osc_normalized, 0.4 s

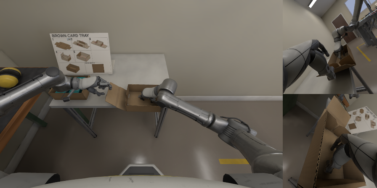R 564 -42 7, 17 -7 -98, 35 94 -1, 24, tips 15 24 122, 17 81 123, 7 47 80, -11 44 71. L 545 199 133, 12 -58 -80, -15 79 -60, 26, tips 15 -21 122, 16 -81 124, 7 -47 81, -11 -43 72. Base. Head 0 52. Camera 125 1 649, 62 0 -79, 0 -100 0

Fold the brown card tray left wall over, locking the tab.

[0.000, 0.002, 0.000, 0.000, 0.000, 0.000, 0.42, -0.003, -0.018, -0.005, 0.001, -0.006, 0.000, 0.000, 0.000, 0.000, 0.000, 0.000, 0.000, -0.096, 0.372, -0.342, 0.142, 0.028, 0.050, 0.48, 0.000, 0.000, 0.000, 0.000, 0.000, 0.000, 0.000, 0.000, 0.000, 0.000, 0.000, 0.000, 0.000, 0.000, 0.000, 0.000, 0.000]
